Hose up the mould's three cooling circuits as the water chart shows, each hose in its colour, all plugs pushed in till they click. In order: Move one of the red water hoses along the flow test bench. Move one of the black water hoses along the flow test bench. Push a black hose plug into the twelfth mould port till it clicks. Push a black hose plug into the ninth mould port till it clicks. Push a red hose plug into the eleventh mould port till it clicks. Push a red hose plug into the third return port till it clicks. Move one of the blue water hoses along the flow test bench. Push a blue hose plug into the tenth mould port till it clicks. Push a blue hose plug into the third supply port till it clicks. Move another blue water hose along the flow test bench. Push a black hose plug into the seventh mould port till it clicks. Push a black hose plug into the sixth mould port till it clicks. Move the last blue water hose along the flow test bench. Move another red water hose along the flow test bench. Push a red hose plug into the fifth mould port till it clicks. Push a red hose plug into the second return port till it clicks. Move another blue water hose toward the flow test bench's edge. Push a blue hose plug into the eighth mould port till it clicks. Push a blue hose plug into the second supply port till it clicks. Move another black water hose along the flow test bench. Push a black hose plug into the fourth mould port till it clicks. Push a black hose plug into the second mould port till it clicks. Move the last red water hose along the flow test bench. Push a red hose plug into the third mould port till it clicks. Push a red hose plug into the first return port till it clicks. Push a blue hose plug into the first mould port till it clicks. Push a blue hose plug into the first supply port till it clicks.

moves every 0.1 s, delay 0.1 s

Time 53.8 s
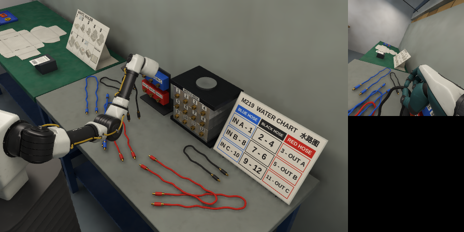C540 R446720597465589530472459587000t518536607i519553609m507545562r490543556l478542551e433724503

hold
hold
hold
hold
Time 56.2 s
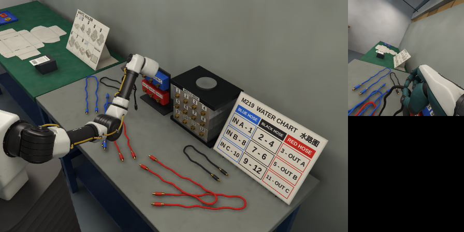C540 R446721598464589530470459586000t518536607i519553609m507545562r490543556l478542551e433723504

R504501515500493499500
R505504512499493499500
R506515500497495498500
R508527485495498497500
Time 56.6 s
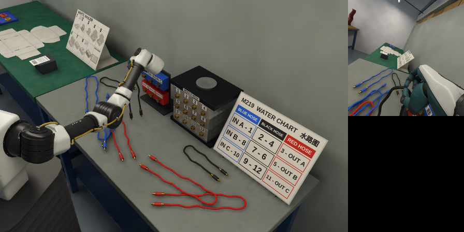C540 R449724602462589524461461584000t518536607i519553609m507545562r490543556l478542551e434711508

R513535472493500496500
R516533464494500497500
R518529458494500498500
R519524455495500498500
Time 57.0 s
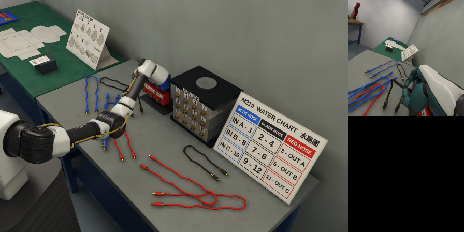C540 R456738588466593516460470587000t518536607i519553609m507545562r490543556l478542551e438724500

R520521454495500498500
R519522455495500498500
R519524457495500498500
R518528458495499497500
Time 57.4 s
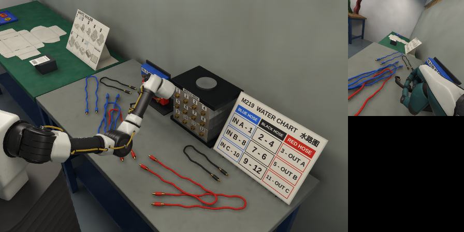C540 R465749569469595510460478589000t518536607i519553609m507545562r490543556l478542551e445734485

R517531459494499497500
R516533461493500497500
R516534463493500497500
R516535464493500497500
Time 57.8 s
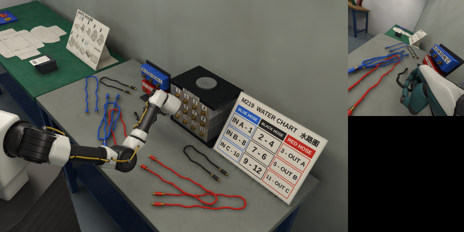C540 R472763552474596501458488590000t518536607i519553609m507545562r490543556l478542551e449739471

R514537467493500497500
R513539470493500497500
R509536478495499498500
R505532485496500498500i504481486
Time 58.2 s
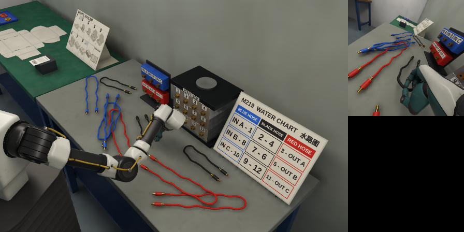C540 R478780539477597492458497591000t518536607i519553609m507545562r490543556l478542551e450742463

R502526492
R500520496499500499500
R499510499
hold
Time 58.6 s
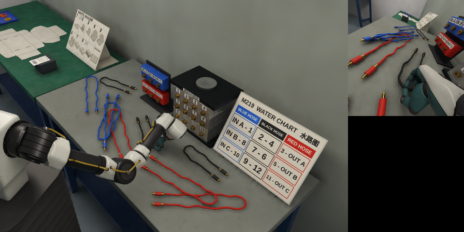C540 R479789537478597490458500591000t518536607i519553609m507545562r490543556l478542551e448744463

hold
hold
Rt502517489i503485488m500500501r500500501l500500501
Rt501506496i501499495m500499505r500499502l501499504
Rt499491500i498516499m500499506r500499505l501498506
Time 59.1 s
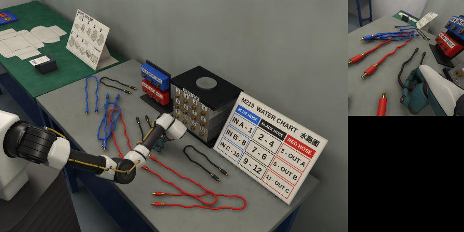C540 R479789537478597490458500591000t518536607i519554608m507545564r490543557l478542552e448744463

Rt499484500i497520499m500498508r500498505l501498506
Rt499482501i497520500m500499507
Rt499490500i498509500r500500502l500499503
Ri500502500r500500502l500500502
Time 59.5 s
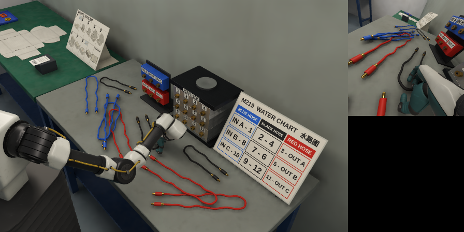C540 R479789537478597490458500591025t517519607i516575607m507543573r490541562l479539558e448744463

Rt500500499r500500502
Rt500501500r500500502
R499499499r500500502
hold
Rr500499501
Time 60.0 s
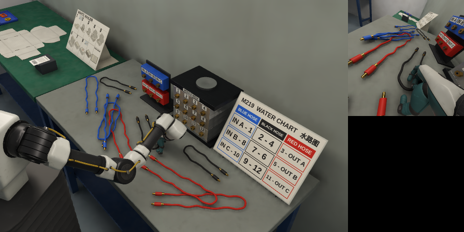C540 R479789537478597490458500591024t516520607i517575607m507543574r490541566l479539559e448744463

hold
R498499499
R498498499
R499496500
R499492500
R499488499
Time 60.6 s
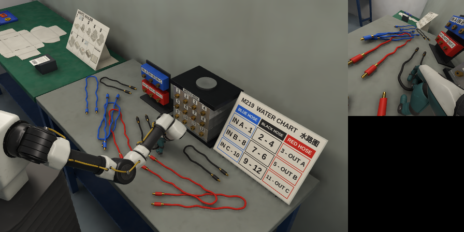C540 R479789537478597490458500591024t516520607i517575607m507543574r490540566l479539559e448744463

R499484499
R499479499
R499474499
R498472499
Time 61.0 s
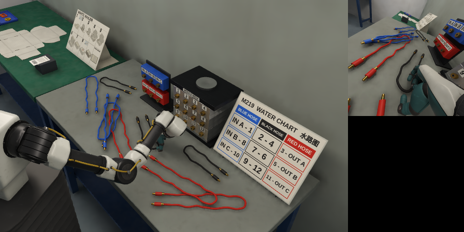C540 R479782537478597490458500591024t516520607i517575607m507543574r490540566l479539559e450742462

R498477500
hold
R499496499
hold
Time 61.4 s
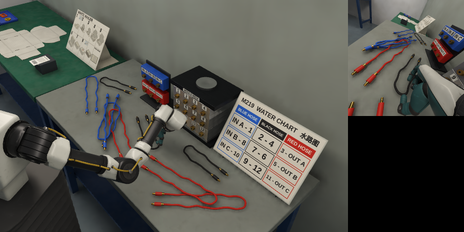C540 R479775537478597490458500591024t516520607i517575607m507543574r490540566l479539559e452741461

hold
R497488505500502500500t501510500i501490501
R496480511500504500500t500504499i500496499r500500499
R495480517500509500500t500502500i500497500r500500501
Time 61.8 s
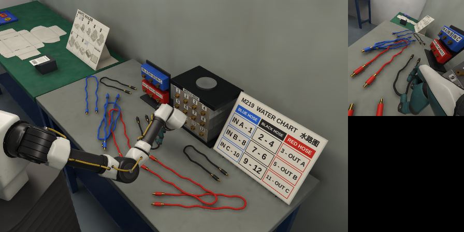C540 R479771540478597491460500592015t517525607i517569608m507543574r490540566l479539559e452740463

R494489518500514501500t501500500i500496500
R494494519500517501500t501501500
R495496518500518501500t500503500
R495497517500518501500t500503500r500500499
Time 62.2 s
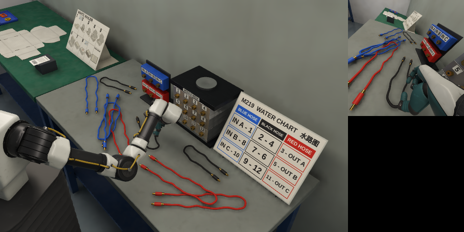C540 R477768548475597496482500598013t517526606i517565608m507543574r490540567l479539559e449742465

R494499516500518502500t500506498i501493497m500500499r500500498l500500499
R495499515500518501500t500502500i500499500m499501501r500500499l500499500
R495499514500518501500t500502499i500497499m500501500
R495498514500518501500t500499501i499503501m500500501r500500501
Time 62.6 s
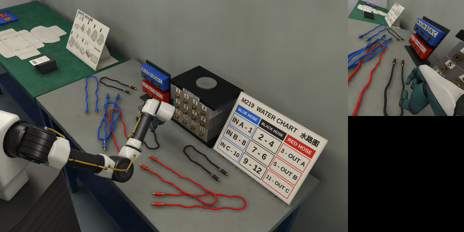C540 R475769555472596502509500600008t517530606i518562607m506544574r490540565l478539559e444746467

R495499514500518501500
R495498514501517501500
R495498513501517501500
R495499513500518501500
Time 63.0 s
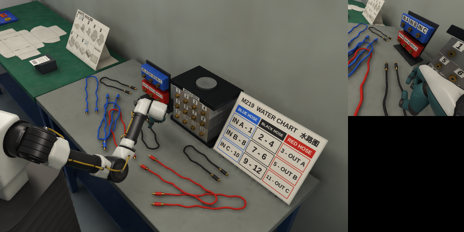C540 R474769561471595510534500594009t517530606i518564608m506543574r490540566l478539560e438750470

R495499514501518501500
R495498514501518501500
R495498513501518501500
R495498513501518500500
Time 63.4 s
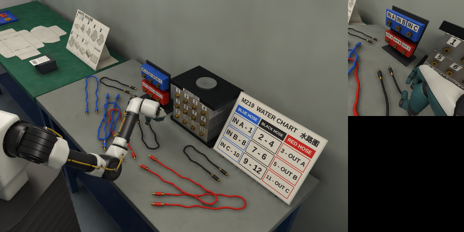C540 R472769567473595519557500582009t517529606i518564608m506543574r490540566l478539560e431753476

R494499514501518500500
R494499515501517501500
R494499515501517501500
R495499515500518501500
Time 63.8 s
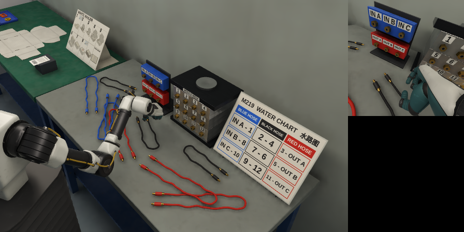C540 R471769574478594526576500565009t517529606i518564608m506543574r490540566l478539560e422753483

R494500515501518500500
R494502515501518500500
R494503515501517500500
R494504514501515500500
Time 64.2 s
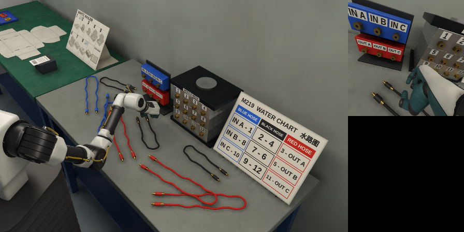C540 R469770581484593532590500543009t517529606i518564608m506543574r490540566l478539560e414752490

R494506511501512500500
R496508508501509500500
R498509504501506500500
R498507502
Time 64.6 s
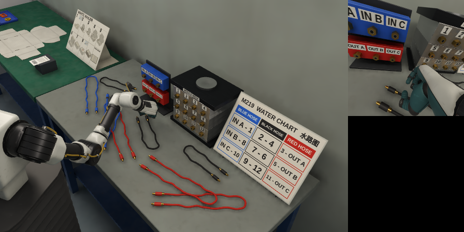C540 R468774585489593536595500530009t517529606i518564608m506543574r490540566l478539560e410750493

R498503501500501500500
R499500500
hold
hold
hold
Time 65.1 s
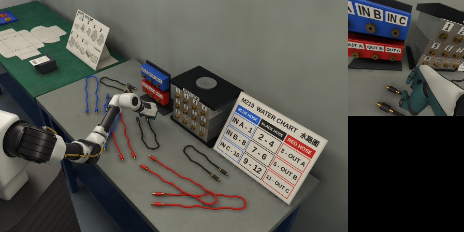C540 R468775585489593536596500529009t517529606i518564608m506543574r490540566l478539560e409750493

R497511505499500501500
R495524510499500503500
R495529512498500506500
R497526509498500506500
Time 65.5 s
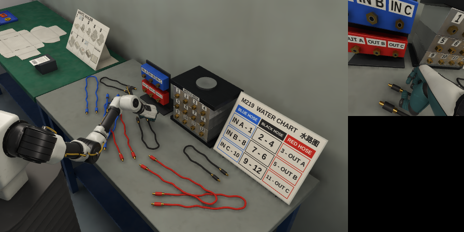C540 R467784589485593534596505529009t517529606i518564608m506543574r490540566l478539560e410748496

R499519505499500504500
R498513501
hold
R498500499
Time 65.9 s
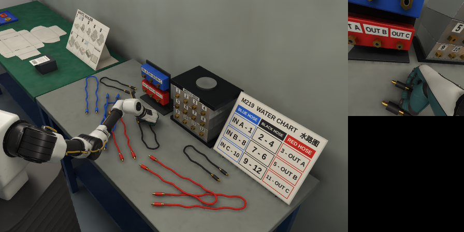C540 R467790590481593533595509529009t517529606i518564607m506543574r490540566l478539560e411746497

hold
Ri500501501
Rt500505500i500496501
hold
Ri500495500
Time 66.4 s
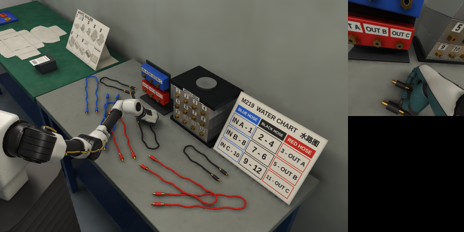C540 R467790590481593533595509529006t517532607i518562608m506543574r490540566l478539560e411746497

Rt500502500i500495500
Rt500497500i500499500
Rt501504497i501494497m500500498r500500498l501501499
Rt502511493i503489493m500500497r500500497l501501497
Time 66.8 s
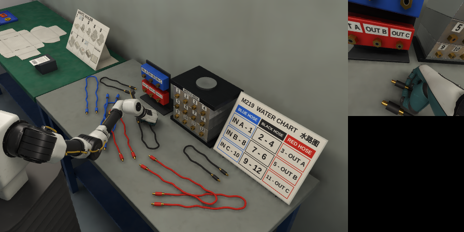C540 R467790590481593533595509529003t517533607i518558608m506543574r490540566l478539559e411746497

Rt502513493i503488493m500500497r500500497
Rt501510495i501491495m500500497r500500497l501500497
Rt500506498i496494498m500500497r500500497
Rt501506498m500500497r500500497l500500498
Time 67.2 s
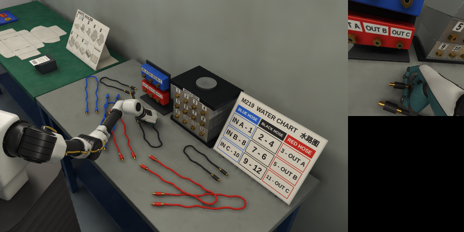C540 R467791590481593533595509529000t517536604i523556607m507543570r490540562l479539556e411746497

Ri500492497m500500497r500500497l500500498
Rt502507497m500500497l500500498
Rt502508497i501492496m500500497r500501497l500501498
R500496499
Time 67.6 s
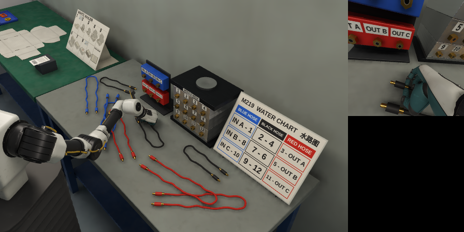C540 R467791590481593533595509529000t517536605i520556608m507543566r491540559l479540553e411746497

R502488498m500501498l500501498
R507479495500501500500i502491496m500501498r499501499
R518474488501505500500
R529476482501510499500
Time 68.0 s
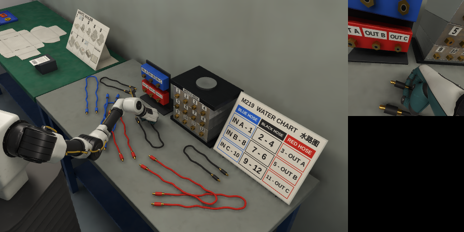C540 R469785589482592533596509528000t516536606i519556608m507544563r490541557l478541551e413746496

R537483477502515499500t502509496i501491494m500501499r500502499l500501500
R537489477503517499500t502510496i501490494
R535494477503518499500
R530496478502519499500t502511495
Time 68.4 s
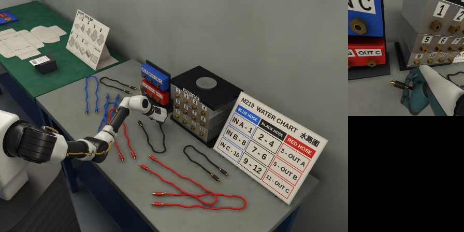C540 R485780580491591540600507507000t517536606i522556608m507545562r490543556l478542551e420747493

R528497477502519498500
R526496476502519498500
R524496475502519498500
R522496474502519497500
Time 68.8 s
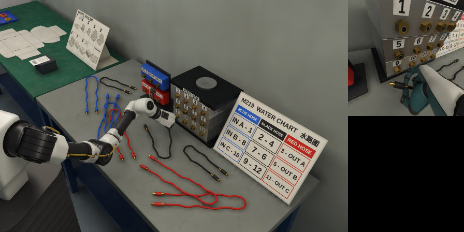C540 R497779570504590543598506479000t517536606i523556608m507545562r490543556l478542551e424747490

R520497472502518497500
R518497470502519497500
R516497470502519497500
R515496468501518497500
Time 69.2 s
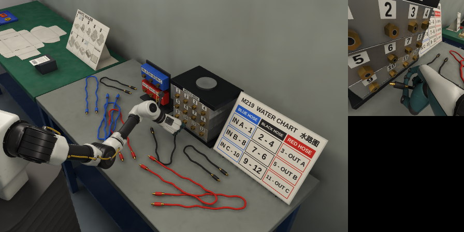C540 R506778559519588543589503454000t517536606i523556608m507545562r490543556l478542551e426749486

R516496465501518498500
R517497463501518498500
R520499467501517497500
R521501472500514498500
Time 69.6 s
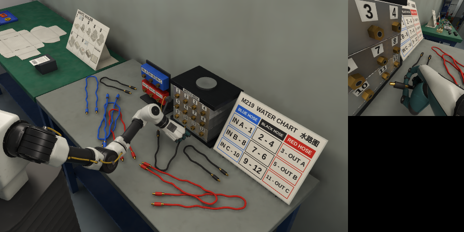C540 R514778544533587538574501433000t517536606i523556608m507545562r490543556l478542551e430750481

R518503484500509499500
R513503494500504499500
R507502500
R504500500
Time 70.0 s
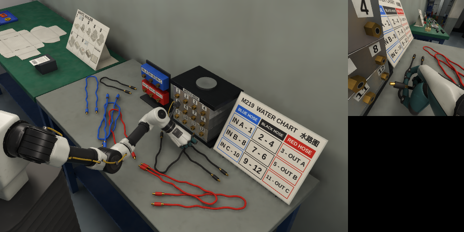C540 R522780538539586534566500425000t517536606i523556608m507545562r490543556l478542551e433747481

R501498500500501500500
hold
hold
R498498499
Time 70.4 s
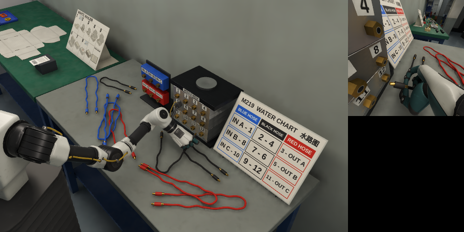C540 R523780538539586533565500424000t517536606i523556608m507545562r490543556l478542551e434746482

hold
hold
R502501498500502500500
R505505497500505500500
